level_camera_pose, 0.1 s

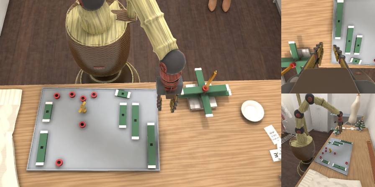R 141 927 385, 5 99 -15, -100 4 -7, 38. Base. Camera 1080, 3 90 43, 100 -4 0
R535732346505599485400504493038 B500500500

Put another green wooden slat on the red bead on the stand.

R527733337504600492400504495038
